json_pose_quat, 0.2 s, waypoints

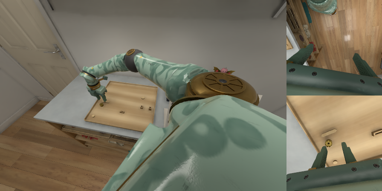R 584 -251 82, -1 -1 -100, -97 -26 1, 40. L 349 264 376, 0 0 -100, 0 100 0, 110. Base. Head -55 48. Camera 94 -64 601, 38 -55 -74, -82 -57 0
{"right": {"position": [0.584, -0.251, 0.082], "rotation": [0.005, 0.794, -0.609, -0.001], "gripper": 0.040}, "left": {"position": [0.349, 0.264, 0.376], "rotation": [0.000, 0.000, -1.000, 0.000], "gripper": 0.110}, "base": [0.000, 0.000, 0.000], "head": [-0.959, 0.839]}

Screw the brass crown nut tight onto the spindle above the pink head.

{"right": {"position": [0.584, -0.251, 0.081], "rotation": [0.006, 0.794, -0.609, -0.001]}, "left": {"position": [0.350, 0.264, 0.376], "rotation": [0.001, 0.000, -1.000, 0.000]}, "base": [0.016, 0.008, -0.002]}
